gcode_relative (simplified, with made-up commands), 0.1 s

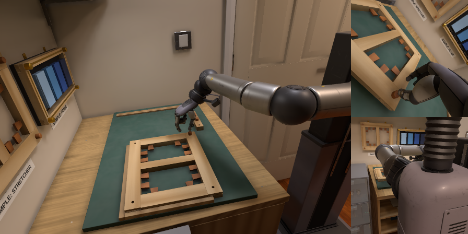R -178 -637 67, 0 0 -100, -3 -100 0, 13, tips 13 23 104, 13 60 105, 6 37 62, -8 33 55. Base. Camera 437 -761 449, -88 13 -46, 19 98 -8

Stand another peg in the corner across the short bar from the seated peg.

G91 G1 X0.0 Y0.0 Z0.0 A0.0 B0.0 C0.0 S17.3
